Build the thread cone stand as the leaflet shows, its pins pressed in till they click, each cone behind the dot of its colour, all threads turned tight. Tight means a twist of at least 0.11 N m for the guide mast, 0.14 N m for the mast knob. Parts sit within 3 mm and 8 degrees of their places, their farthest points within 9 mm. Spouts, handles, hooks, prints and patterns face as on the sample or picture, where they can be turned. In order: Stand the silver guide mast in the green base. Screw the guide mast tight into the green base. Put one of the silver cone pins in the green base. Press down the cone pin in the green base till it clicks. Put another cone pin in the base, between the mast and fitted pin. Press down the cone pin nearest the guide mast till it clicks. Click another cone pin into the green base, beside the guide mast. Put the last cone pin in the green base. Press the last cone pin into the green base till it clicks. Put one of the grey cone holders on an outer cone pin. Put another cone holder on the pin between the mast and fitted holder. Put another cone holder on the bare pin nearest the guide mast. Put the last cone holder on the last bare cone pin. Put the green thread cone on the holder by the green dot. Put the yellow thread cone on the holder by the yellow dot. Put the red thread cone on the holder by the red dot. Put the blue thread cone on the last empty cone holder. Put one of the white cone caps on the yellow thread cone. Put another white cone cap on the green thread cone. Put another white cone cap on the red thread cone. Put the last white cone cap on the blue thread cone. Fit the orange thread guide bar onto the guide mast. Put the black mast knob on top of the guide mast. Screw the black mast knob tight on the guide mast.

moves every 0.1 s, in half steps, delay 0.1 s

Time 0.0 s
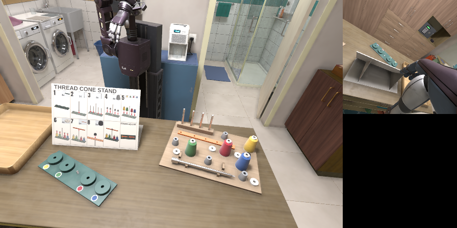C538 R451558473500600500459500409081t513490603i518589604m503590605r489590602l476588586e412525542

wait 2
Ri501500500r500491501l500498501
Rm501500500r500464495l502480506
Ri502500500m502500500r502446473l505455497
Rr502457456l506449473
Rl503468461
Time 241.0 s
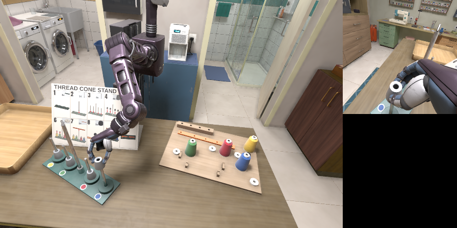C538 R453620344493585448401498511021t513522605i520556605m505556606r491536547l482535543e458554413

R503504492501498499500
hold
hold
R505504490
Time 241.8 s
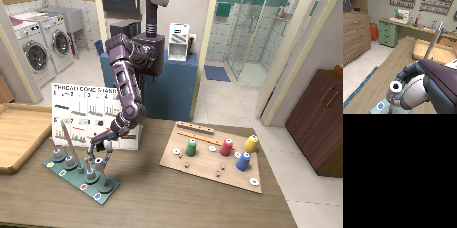C538 R453621344493586450401498510021t513522605i520556605m505556606r491536547l482535543e458555413

R505514490
R505512490
R503514492
R503512492
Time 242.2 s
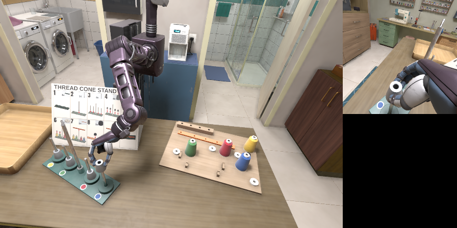C538 R454623344493587451401497511021t513522605i520556605m505556606r491536547l482535543e459557412

hold
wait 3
R505504490
R505506488
R505508485
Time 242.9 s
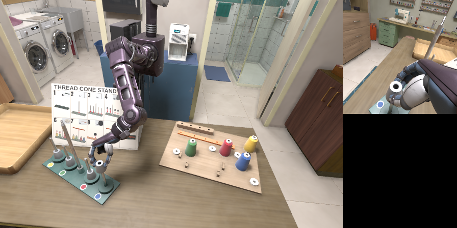C538 R454624344493587451401497511021t513522605i520556605m505556606r491536547l482535543e459557412

hold
hold
R505530490
R505556490
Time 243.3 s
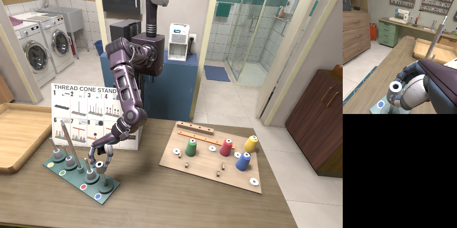C538 R454625343492587451401497511021t513522605i520555605m505556606r491536547l482535543e459558412

R506574489
R506576489
R508576488499498499500
R508576488
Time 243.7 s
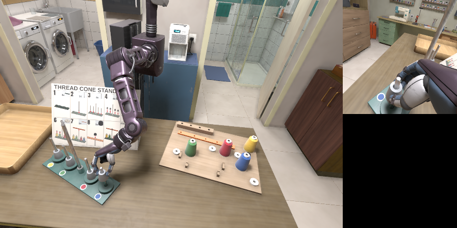C538 R454638344492587451401497511021t513522605i520555605m505556606r491536547l482535543e459566409

R508564488
R508550488
R509530489
hold
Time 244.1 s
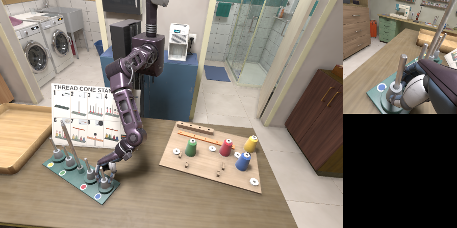C538 R454649344493587450401498510021t513522605i520555605m505556606r491536547l482535543e458576407

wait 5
R508508488
hold
Rt503518495i498490497m500488495
hold
hold
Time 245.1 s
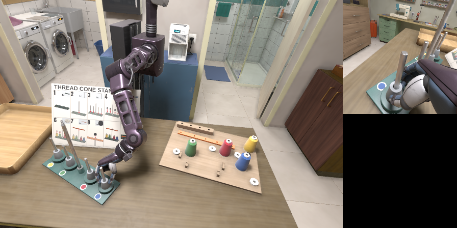C538 R454650344493586450401498510021t513522605i520555605m505556605r491536547l482535543e458577407

Rt501510498i499495499m500494498
Rt499500500i501500500m499500500
Rt500498500i500502500m500502500
Rt500496500i500504500m500505500
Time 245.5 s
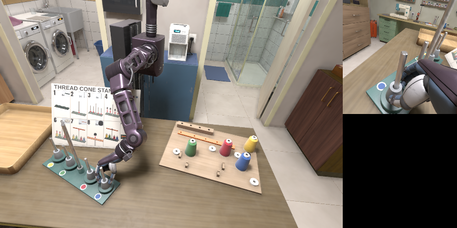C538 R454650344493586450401498510022t514521605i520556605m505556606r491536547l482535543e458577407

Rt500493500i500507500m500508500r500500501l500500501
Ri500507500r500499504l500499503
Rt499497500i500504500m500503500r500499503
Rr500499505l501499504
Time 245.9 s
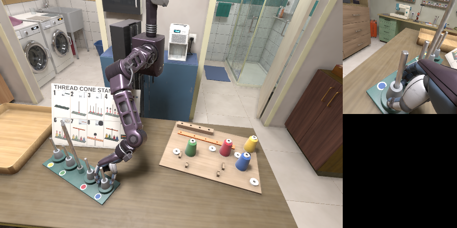C538 R454650344493586450401498510035t513515605i520563605m505563606r491535549l482535544e458577407

Rr500499504l500500503
Rr500499504
R509490489t500501500r500500502l500500501
R508464491
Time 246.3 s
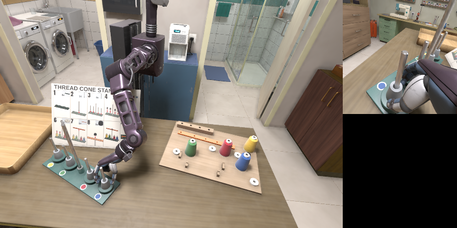C538 R454650344493586450401498510037t513514605i520564605m505564606r491534554l482534548e458577407

R505458490r500500501l501500501
R505478490
Rl500500501
Rl500499501
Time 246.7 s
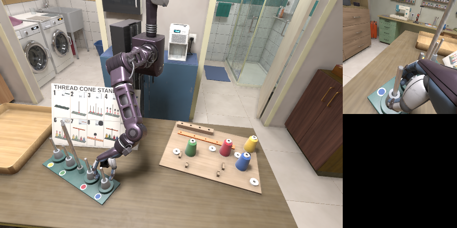C538 R454643344493586450401498510036t513515605i520564605m505564606r491534555l482534549e459570408

hold
R507502493t500495500i500505500m501505500
R511494506506492500500t500492500i500508500m501508500
R520486522510484499500
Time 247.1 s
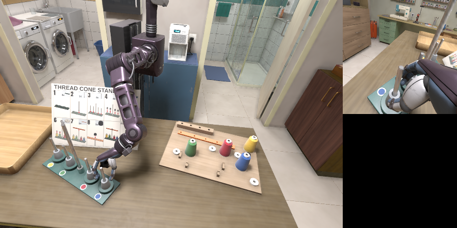C538 R454643344493586450401498510038t513514605i520565605m505565606r491534556l482533550e459570408

R538478546514476501500
R554472564516470500500
R571472571517468501500
R579478569517468501500
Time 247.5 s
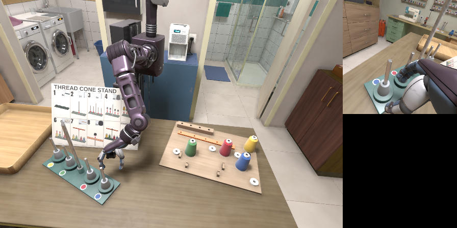C538 R461638354500590457400497494052t513507605i520572605m506572606r491534556l482533550e460558412

R585482563515468502500
R590486556514466501500
R595488553513466502500
R598492550513466502500
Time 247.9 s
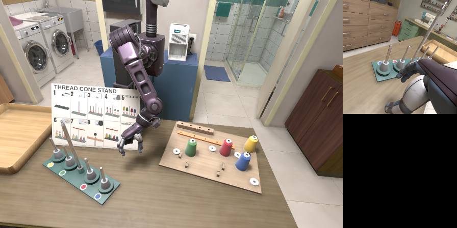C538 R477634368507594467404498472052t513507605i520572605m506572606r491534556l482533550e463548416

R602494546511468504500
R604496542510468502500
R605498538508468503500
R606502535508466503500
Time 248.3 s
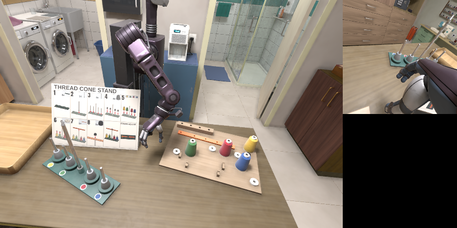C538 R498631379511596476413498451052t513507605i520572605m506572606r491534556l482533550e469546416

R609504532508466503500e571482517
R609506529507466502500e578482522
R609508526507466502500
R604510520507466502500
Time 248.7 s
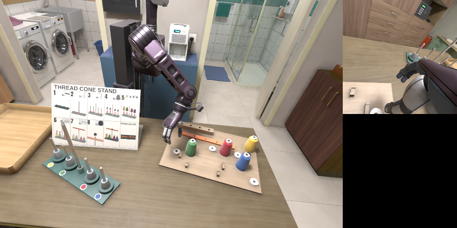C538 R520632387513598484427498431052t513507605i520572605m506572606r491534556l482533550e481547417

R583514512504470502500
R559514506504474502500
R531508502503484500500
hold
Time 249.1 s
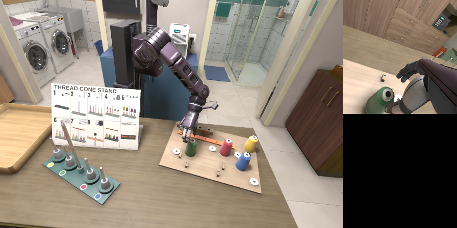C538 R537634390513599489444499417052t513507605i520572605m506572606r491534556l482533550e493549418

hold
hold
hold
hold
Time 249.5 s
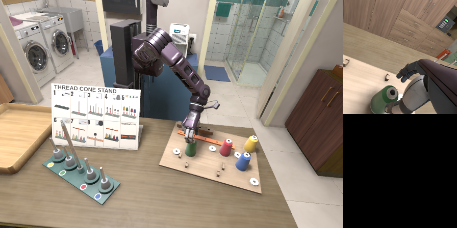C538 R538634391514599490446499416052t513507605i520572605m506572606r491534556l482533550e493549418

R499502496
hold
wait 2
R500524497
R501546499501500499500
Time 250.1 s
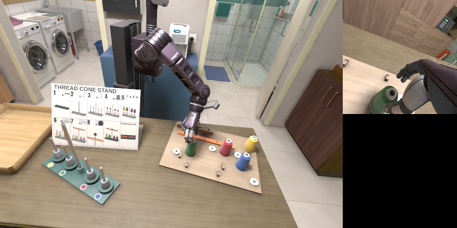C538 R538634390514599490446499416052t513507605i520572605m506572606r491534556l482533550e493549418

R503556497
R503550497e527512503
R500530497e517504504
hold
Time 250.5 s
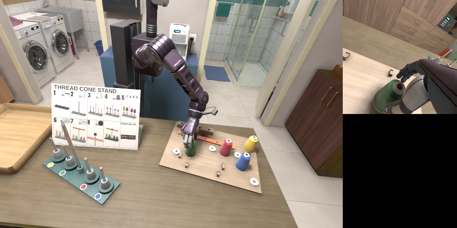C538 R538643391514599491446500416052t513507605i520572605m506572606r491534556l482533550e496555417

hold
R501502499t500503500i500495500m500495500
hold
Rt500503500i500495500m500495500
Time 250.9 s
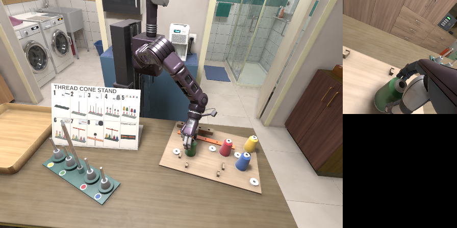C538 R538644391514599491446500416051t513507605i520571605m506571606r491534556l482533550e496556416

Rt500503500i500495500m500494500
Rt500503500i500495500m500494500
Rt500503500i500495500m500494500
Rt500504500i500494500m500494500
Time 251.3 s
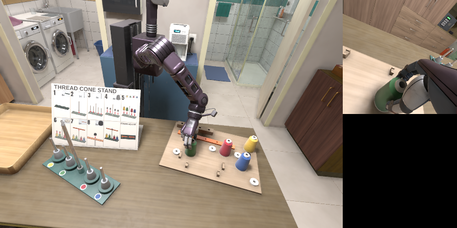C538 R538644391514599491446500416040t513511605i520564606m506563606r491534556l482533550e496556416

Rt500499500i500494500m500500499
Rt500506499i499497499m499497498r500500499
Rt501515498i499496499m499494498r500500498l501500498
R500502497t501519497i499495499m500492498r500500497
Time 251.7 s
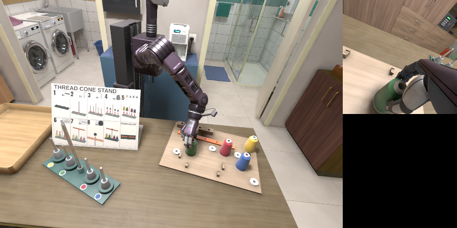C538 R538644391514599491446500416038t513510605i520560606m505561605r491534556l482533550e496556416

R500490497t501513498m500494499l501500498
R500478497t501514498i499492499m500492498r500500498l501500498
R500468497i499492498r500500498
R500464497i499492498r500500498l500500498
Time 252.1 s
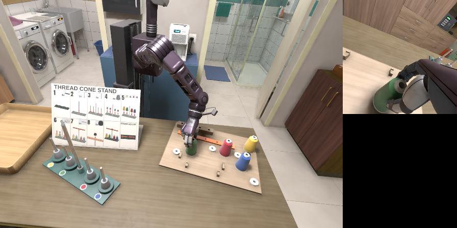C538 R538642391514599491446500416036t513513605i520561606m505561605r492533553l483533548e495554416

R500476497t500517497i499491498m500491497r500500498l500500498
Rt500519496i499491498m500490497r500500498
Ri499490498r500500498l500500498
Rr500501498
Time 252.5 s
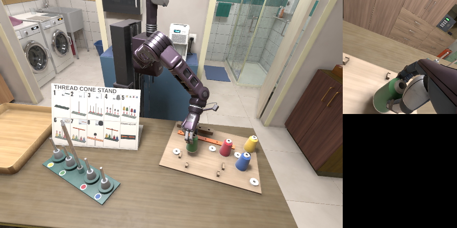C538 R538636391514599491446500416035t513513605i520561605m505560605r492533550l482533545e493551417

Rt501519496l500501499
R495496494i499491498r500501499l500501499
R484482488
R467466475
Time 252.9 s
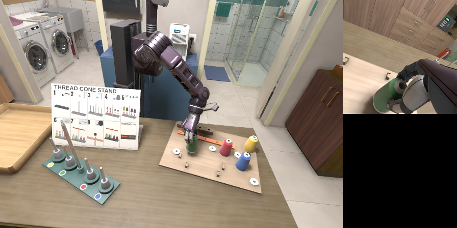C538 R538636390514599491446500416035t512512605i520560605m505560605r492534548l482534544e492551417

R451452463500502500500r500501499l500501499
R440448454
R434448449
R433454445501500501500e446448529
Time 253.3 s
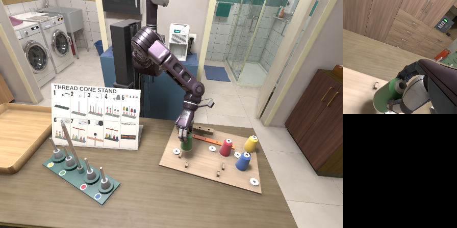C538 R529627384514599491446500416035t512512605i520560605m505560605r492535548l482535543e480548416

R433456439r499501499e455446534
R434460438e454456530
R440466441
R453478453
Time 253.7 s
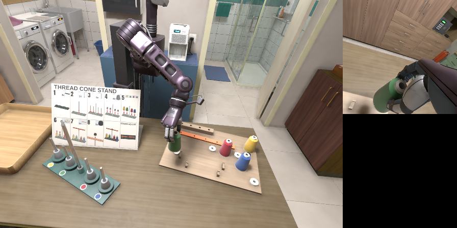C538 R514617373513599491446500416035t512512605i520560605m505560605r491536547l482535543e467543418

R480492475
R498500491
hold
R502502496500498500500
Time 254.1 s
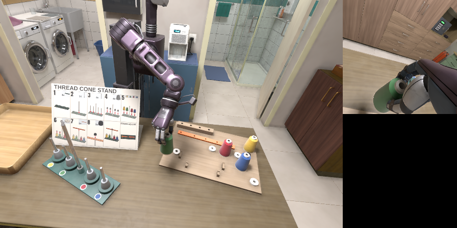C538 R508614368513599491446500416035t512512605i520560605m505560605r491536547l482535543e462543419

R502502496t502519496
R502502496500500500500
hold
hold
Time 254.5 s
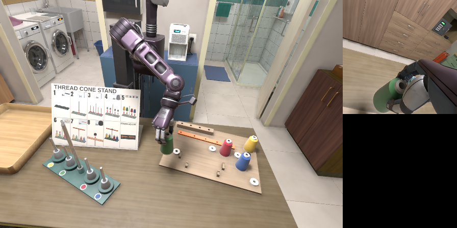C538 R508614368513599491446499416035t513512604i520560605m505560605r491536547l482535543e462543419

hold
hold
B497501496
B489503483
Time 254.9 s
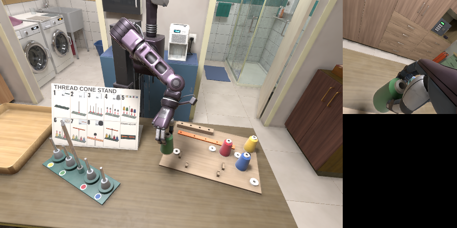C538 R508614368513599491446499416035t513512604i520560605m505560605r491536547l482535543e463543419

B478506465
B469509450
B462511440
B459511437
